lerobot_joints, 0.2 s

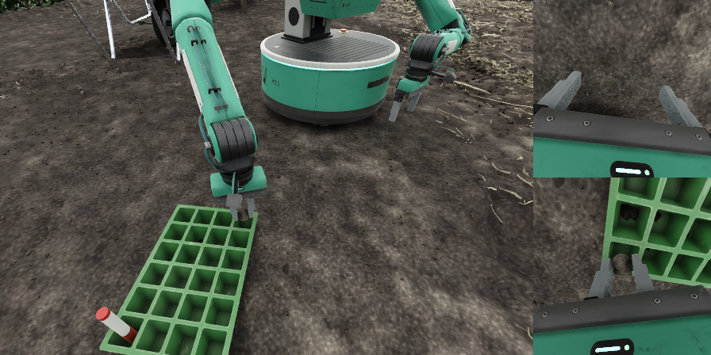R joints 27 77 -58 67 91 -58 -170, 428 -730 84, 0 1 -100, -41 -91 -1, 27. L joints 44 13 -78 101 46 -97 81, 420 -44 123, 0 0 -100, 0 -100 0, 110. Torso joints 19. Camera 764 -905 533, -60 44 -67, 61 80 -2
{"right_j1.pos": 27.4, "right_j2.pos": 77.2, "right_j3.pos": -57.9, "right_j4.pos": 67.3, "right_j5.pos": 91.1, "right_j6.pos": -58.3, "right_j7.pos": -170.0, "right_grip.pos": 25, "left_j1.pos": 44.5, "left_j2.pos": 12.7, "left_j3.pos": -78.4, "left_j4.pos": 101.5, "left_j5.pos": 46.4, "left_j6.pos": -97.3, "left_j7.pos": 81.3, "left_grip.pos": 100, "t1.pos": 18.7}

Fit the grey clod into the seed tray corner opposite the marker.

{"right_j1.pos": 26.9, "right_j2.pos": 76.0, "right_j3.pos": -58.1, "right_j4.pos": 65.8, "right_j5.pos": 90.8, "right_j6.pos": -57.5, "right_j7.pos": -170.5, "right_grip.pos": 24, "left_j1.pos": 44.5, "left_j2.pos": 12.7, "left_j3.pos": -78.4, "left_j4.pos": 101.5, "left_j5.pos": 46.4, "left_j6.pos": -97.3, "left_j7.pos": 81.3, "left_grip.pos": 100, "t1.pos": 18.7}
